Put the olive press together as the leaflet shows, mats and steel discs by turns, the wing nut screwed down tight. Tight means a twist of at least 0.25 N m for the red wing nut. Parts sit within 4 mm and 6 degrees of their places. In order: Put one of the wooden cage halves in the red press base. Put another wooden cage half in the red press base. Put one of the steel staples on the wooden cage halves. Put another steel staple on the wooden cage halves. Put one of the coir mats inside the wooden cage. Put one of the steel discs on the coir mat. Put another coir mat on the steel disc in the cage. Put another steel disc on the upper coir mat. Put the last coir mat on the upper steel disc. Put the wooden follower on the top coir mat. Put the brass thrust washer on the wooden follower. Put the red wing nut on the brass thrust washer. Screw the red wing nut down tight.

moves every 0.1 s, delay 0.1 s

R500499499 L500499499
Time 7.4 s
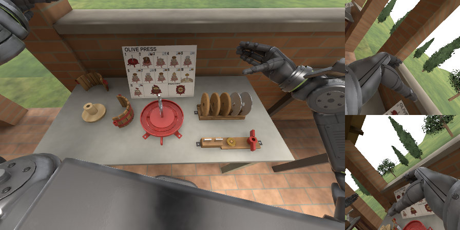C556 R546541326401505514513482597080t513490603i518589604m503590605r489590602l476588586e615587242 L417516349533505594594503467081t513510603i518411604m503411605r489410602l476412586e371537253

B500504500
B498515500
B496529500
B495542499
B495551499
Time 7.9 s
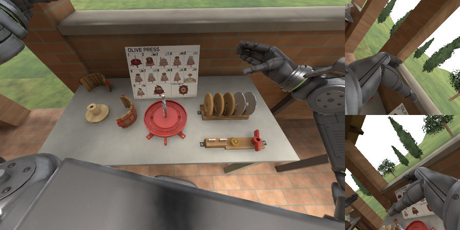C556 R546542326401504514513482597080t513490603i518589604m503590605r489590602l476588586e613587242 L416515349533505594594504467081t513510603i518411604m503411605r489410602l476412586e370537252

B494556499
B493555500
B494550500
R503500497 B496541499
B497529499
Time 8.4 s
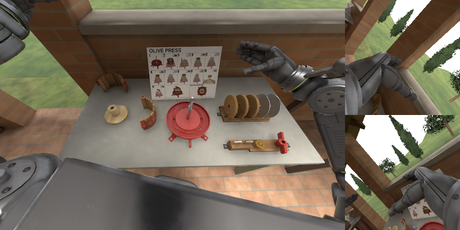C556 R547541326401505514513482597080t513490603i518589604m503590605r489590602l476588586e616587242 L417516349533505594594503467081t513510603i518411604m503411605r489410602l476412586e373537253

B498515500
hold
hold
hold
hold
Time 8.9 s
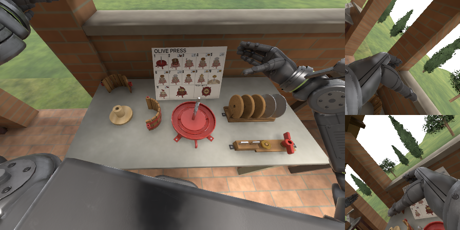C556 R546542326401504514513482597080t513490603i518589604m503590605r489590602l476588586e614587242 L417515349533505594594504466081t513510603i518411604m503411605r489410602l476412586e370537253

hold
hold
hold
L502499498
hold
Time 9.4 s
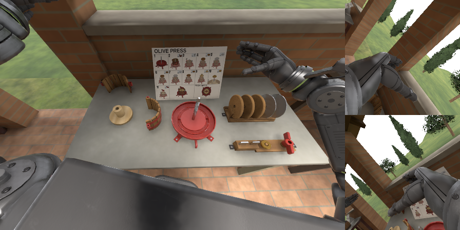C556 R546541326401505514513482597080t513490603i518589604m503590605r489590602l476588586e615587242 L417516349533505594594503467081t513510603i518411604m503411605r489410602l476412586e371537253

hold
hold
L498505504497501501500t500497501i500504501m500504500r500504500l500503502
L495512511493502502500t500491501i500509501m500509500r500510500l500507504
L490524523487505504500t500488501i500513501m500512500r500512500l500509504
L485535533481507505500t500488500i500512500m500512500r500512500l501510504
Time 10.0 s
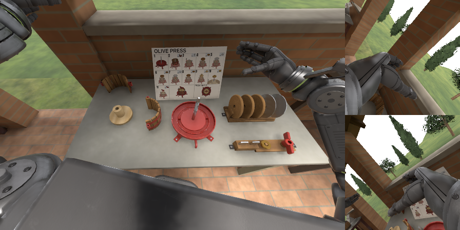C556 R546541326401505514513482597080t513490603i518589604m503590605r489590602l476588586e615587242 L415520352535512593593503464070t513502605i518420606m503419605r489419602l476418589e371537253

L481544540477509507500t500489500i500511500m500512500r500512500l501509503
L479549544475510507500t500489500i500511500m500512500r500512500l500510501
L480552545476512507500t500487500i500511500m500512500r500512500l500513501
L481554544477513507500t500489500i500510500m500511500r500507500l500511500
L481556543480515507500t500491499i500504499m500502499r500506500l500505500
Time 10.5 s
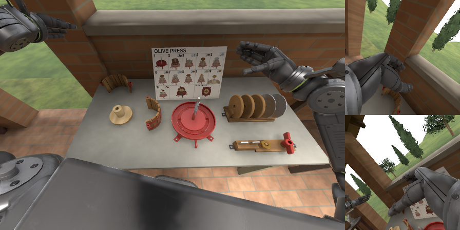C556 R546541326401505514513482597080t513490603i518589604m503590605r489590602l476588586e615587242 L408541371546546576586497450035t513485605i518437606m503437605r490436602l477436592e372540262

L482558542482515506500t500501500i500502500m500501500r500502500l500500499
L482560541485516506500t500499500i500501500m500502500r500503500l500501500
L483561539487516506500t501489498i500507499m500505500
L483561538490515506500t500499500i500501500m500501500r500501500
L483562537493514507500t500493499i500504500m500502500
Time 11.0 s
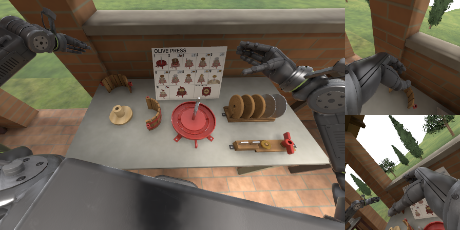C556 R546541326401505514513482597080t513490603i518589604m503590605r489590602l476588586e615587241 L400568388556565551573490432022t513476604i518443605m503441605r490440602l477438592e376551276

L483562536495513508500t499505501i500497501m500499500
L482563534497512509500i500498500
L481563533498511511500
L481563531500509512500
L485559525501507512500
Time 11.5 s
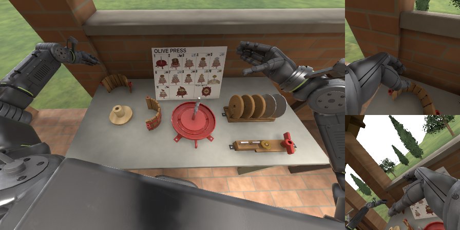C556 R546541326401505514513482597080t513490603i518589604m503590605r489590602l476588586e615587241 L392595402555575537560495420028t512481605i518441605m503440605r490440602l477439592e386565292

L489553519501504509500
L495541511501502506500
L499528505
L501515501
hold
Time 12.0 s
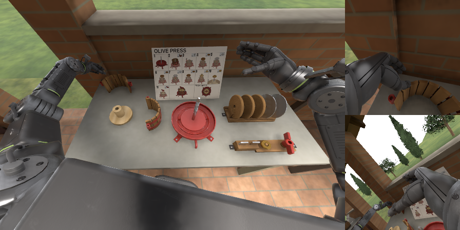C556 R546541325401505514513482597080t513490603i518589604m503590605r489590602l476588586e615587241 L389612407551578535556501417028t512481605i518440605m503440605r490440602l477439592e395571299

hold
L500500499
hold
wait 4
L501497498
L501497497
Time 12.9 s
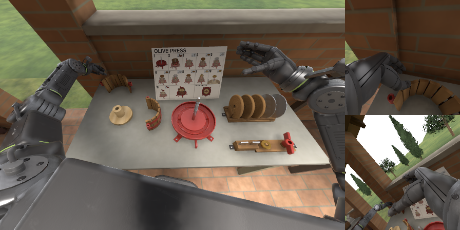C556 R546541325401505514513482597080t513490603i518589604m503590605r489590602l476588586e615587241 L389612408550579536557501418028t512481605i518440605m503440605r490440602l477439592e395572299

hold
hold
hold
hold
L503502499500501500500
L506507498
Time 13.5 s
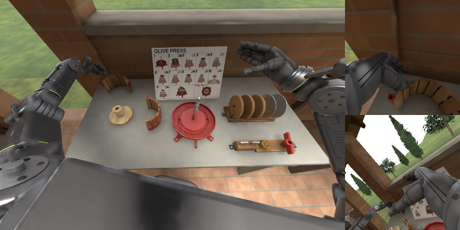C556 R546541325401505514513482597080t513490603i518589604m503590605r489590602l476588586e615587241 L389612407551579535557501418028t512481605i518440605m503440605r490440602l477439592e395572299

L508515498500502500500
L509521498
L507525499
L506526499t500497500i500502500m500502500r500503500l500502500
L503520500t500494500i500505500m500505500r500505500l500504500
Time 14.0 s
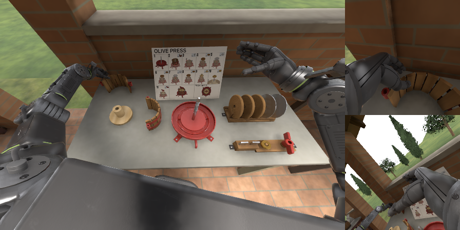C556 R546541325401505514513482597080t513490603i518589604m503590605r489590602l476588586e615587241 L392621407551579534555501416028t512481605i518441605m503440605r490440602l477439592e398576300

L502514500r500505500l500505500
L501507499t500495500i500505500m500505500r500505500l500505500
Lt500496500i500505500m500505500r500505500l500505500
Lt500496500i500505500m500505500r500505500l500505500
Lt500495500i500505500m500505500r500505500l500505500
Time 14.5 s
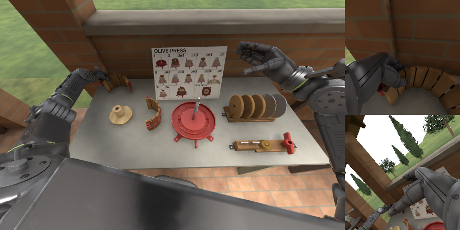C556 R546541325401505514513482597080t513490603i518589604m503590605r489590602l476588586e615587241 L393625407551579534555501417012t512473605i518449605m503448605r490449602l477447592e400577301

Lt500495500i500505500m500505500r500505500l500506500
Lt500499500i500505500m500505500r500505500l500506500
Lt500501500i500505500m500505500r500505500l500506500
Li500501500m500505500r500505500
Lt501489497i500505498m500501499r500504500l500504500
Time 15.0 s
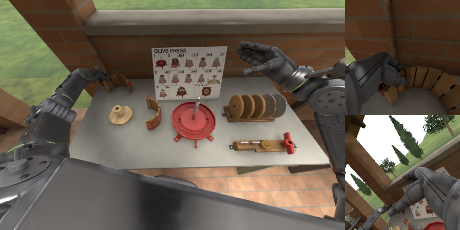C556 R546541325401505514513482597080t513490603i518589604m503590605r489590602l476588586e615587241 L393625407551579534555501417006t513473605i518453606m503455606r489456602l477455592e400577301

Lt503474489i499511495m500503497
Lt505463479i498518491m501507495
L501498499t505463477i498521489m501510494r501506497
L500495499t505465479
L501489499m500511494r501507496e495493500
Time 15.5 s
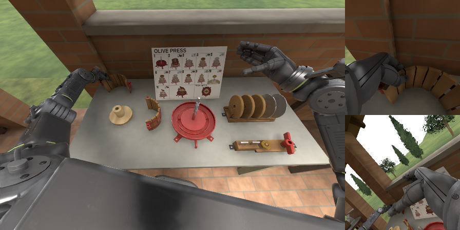C556 R546541325401505514513482597080t513490603i518589604m503590605r489590602l476588586e615587241 L393625407551579534555501417002t513468604i518453606m504454605r489458602l477458592e400577301

L500479498r501506497
L500470498m500510495
L500467498
L501470498
L501479498
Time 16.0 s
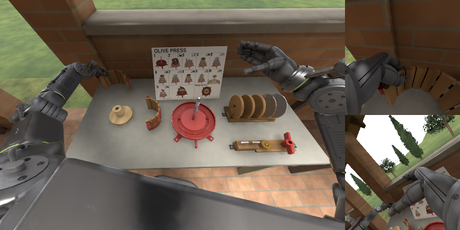C556 R546541325401505514513482597080t513490603i518589604m503590605r489590602l476588586e615587241 L393615407551579534555501417002t513468604i518453606m503454604r489459602l477458592e395572299

hold
hold
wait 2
R501498498 L501497498
R501494498e499495501 L501493498e502494502
R501488498e499489501 L501487498e502488502
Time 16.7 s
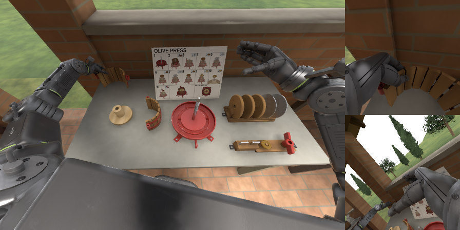C556 R546541325401505514513482597080t513490603i518589604m503590605r489590602l476588586e615586241 L393612407551579534555501417002t513468604i518453606m503454604r489459602l477458592e394571298

R501481498e499481501 L501479498e502481502
R500475498e500476501 L501474498t504465479i498522488e502476502
R500469498e500472503 L501468498e501472502
R501466499e501470504 L500464498e500470501
R501468499e500471503 L501466498e500471501
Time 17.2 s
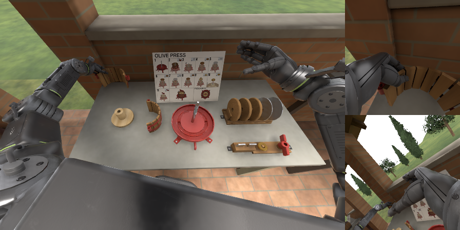C556 R546540325401505514513482597080t513490603i518589604m503590605r489590602l476588586e615585242 L393612407551579534555501417002t513468604i518454605m503454604r489459602l477458592e394570298

R501471499e500472502 L501469499e501472502
R501473498e500474501 L501471499e502473502
R501474498e499475501 L500472498e502475502
R501474498e499475501 L500472498e502474502
R500473498e499474501 L501472498e502474502
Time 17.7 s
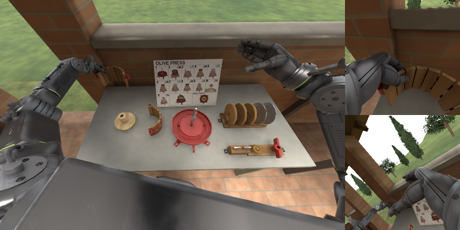C556 R546540325401505514513482597080t513490603i518589604m503590605r489590602l476588586e615585242 L393611407551579534555501417002t513468604i518454605m503454604r489459602l477458592e394569298

R500473498e499473501 L501471498e502473502
R501471498e500472501 L501470498e502472502
R501471498e500472501 L501469498e501472502
R501472498e500473501 L501471498e502473502
R501473498e499474502 L501471498e502473502
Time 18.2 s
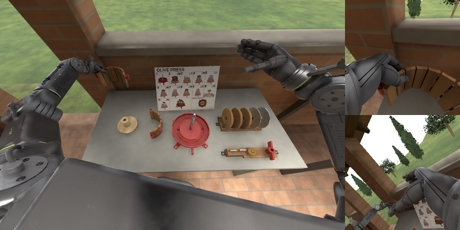C556 R546540325401505514513482597080t513490603i518589604m503590605r489590602l476588586e616585242 L393611407551579534555501417002t513468604i518454605m503454604r489459602l477458592e394569298

R501473498e499474501 L501472498e502473502
R501473498e499474501 L501472498e502473502
R501475498e499475500 L501474498t503465480i498522488e503474502
R501480498e498478499 L501478498e504477503
R501487498e498485499 L501485498e503485503
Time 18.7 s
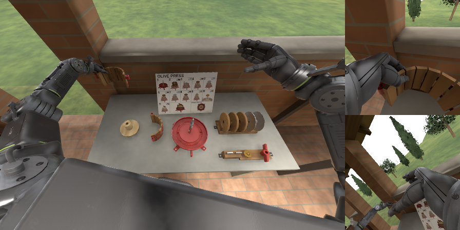C556 R546540325401505514513482597080t513490603i518589604m503590605r489590602l476588586e615586241 L393612407551579534555501417002t513468604i518454605m503454604r489459602l477458592e394570298

Le502492502
hold
hold
hold
hold
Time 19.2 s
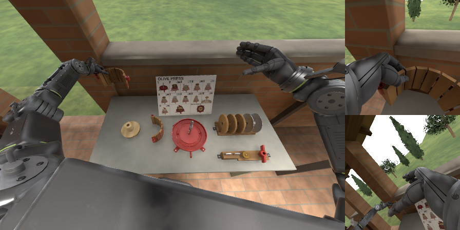C556 R546542325401505514513482597080t513490603i518589604m503590605r489590602l476588586e615587241 L393613407551579534555501417002t513468604i518454605m503454605r489459602l477458592e394571298

L507499494500501500500
L516502489500503501500
L532508480500505502500
L546512472500506502500
L556516465500508502500
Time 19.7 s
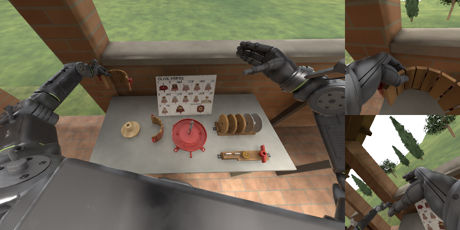C556 R546541325401505514513482597080t513490603i518589604m503590605r489590602l476588586e615587241 L401615402550580532552502414002t512468604i518454605m503454605r489459602l477458592e390572293

R501499498 L562518462500509502500
L564519461500509502500
L565519462499509502500
L565519462499508502500
L565519462500507502500
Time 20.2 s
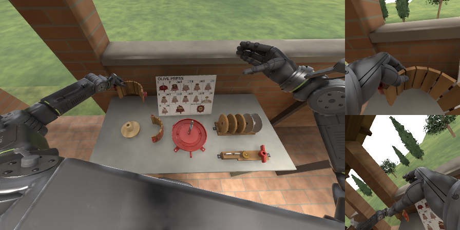C556 R546541325401505514513482597080t513490603i518589604m503590605r489590602l476588586e615587241 L428624387550582526541504409002t512468604i518454605m503454605r489459602l477458592e386575286

L565519461
L565518462501500500500e513528497
L565517463501495499500e520535498
L566516464501491498500e528542498
L566516464502486497500e537549497
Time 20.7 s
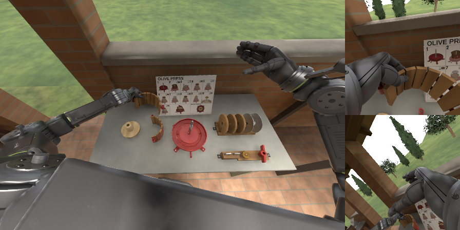C556 R546541325401505514513482597080t513490603i518589604m503590605r489590602l476588586e615587241 L455633372549583528542506410002t512468604i518454605m503454605r489459602l477458592e392588284

L567516464502482495500e547553496
L567515464503480495500e557554495
L568515464503479495500e566552493
L568515464503478495500e577553484
L569516464503478495500i498523487r502506497e594555464
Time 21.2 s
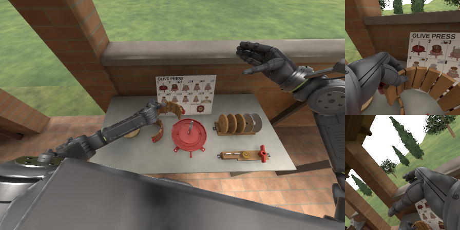C556 R546542325401505514513482597080t513490603i518589604m503590605r489590602l476588586e615587241 L483640358543579544567506426002t512468604i518454605m503454605r489459602l477458592e416610280

L567516464503479495500e606550445
L562518464502480496500e606534439
R499499498 L547521466501484497500m501509496r501505498e584518444
L531523470501490498500e554507457
L515521477
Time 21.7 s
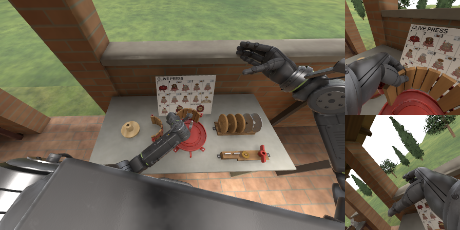C556 R546541326401504514513482597080t513490603i518589604m503590605r489590602l476588586e614587242 L506648344534575557584504446002t512468604i518454605m503454605r490458602l477458592e452624259

L505516484
L501509491
L500504495500500499500
hold
hold
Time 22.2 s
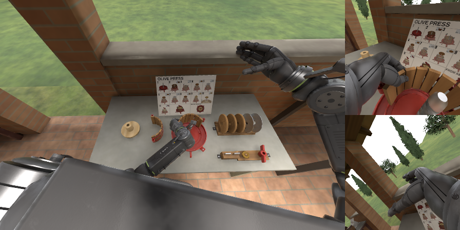C556 R546541326401504514513482597080t513490603i518589604m503590605r489590602l476588586e614587242 L508652340533574558585503447002t512468604i518454605m503454605r490458602l477458592e455624255

hold
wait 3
L497499500
hold
hold
hold
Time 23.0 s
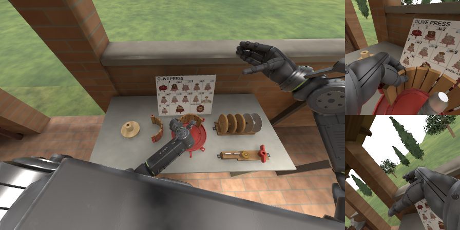C556 R546541326401504514513482597080t513490603i518589604m503590605r489590602l476588586e614587242 L508652341533575558585503447002t512468604i518454605m503454605r490458602l477458592e454624255

hold
L498501498500499499500
L498504497500498499500
L498505497499497499500
L498506497
L498505497500498499500
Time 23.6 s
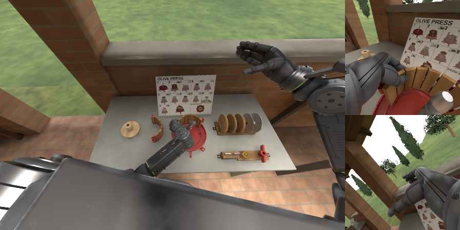C556 R546541326401504514513482597080t513490603i518589604m503590605r489590602l476588586e614587242 L507654340532575558586503449002t512468604i518454605m503454605r490458602l477458592e455624254

L499506497500499499500
L499506497
L499506497
L499505497
L499506498
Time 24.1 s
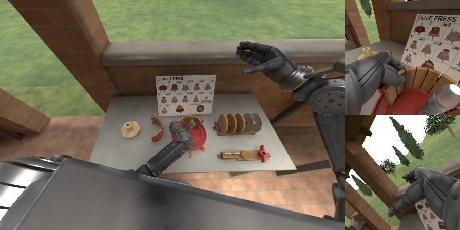C556 R546541326401504514513482597080t513490603i518589604m503590605r489590602l476588586e614587242 L507657339532575558586502450002t513468604i518454605m503454605r490458602l477458592e455624253

L499507498
L499498499
Lt502466480m501510495r501506497
hold
hold
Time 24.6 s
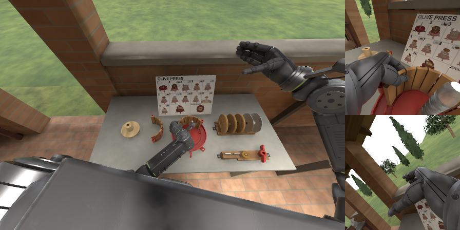C556 R546541326401504514513482597080t513490603i518589604m503590605r489590602l476588586e614587242 L507657339532575558586502450002t513468604i518454605m504454605r490458602l477458592e456624253

L498498499
hold
L498497499
L499493499e497500504
L499492499e496500506
hold
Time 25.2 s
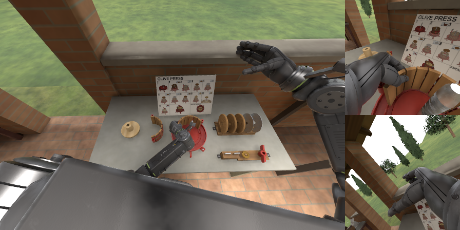C556 R546541326401504514513482597080t513490603i518589604m503590605r489590602l476588586e614587242 L507656339532575558586502450002t513468604i518454605m504454605r490458602l477458592e455624254

hold
L498498499
hold
hold
L499499499
L499501498502500499500
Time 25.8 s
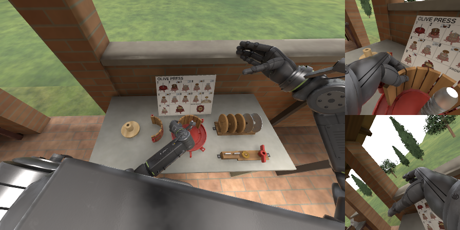C556 R546541326401504514513482597080t513490603i518589604m503590605r489590602l476588586e614587242 L507655339532575558586502450002t513468604i518454605m504454605r490458602l477458592e454624255

L499504498504500498500e502500495
L499506497e502500493
L499506498503500499500
L499506498
L499506499
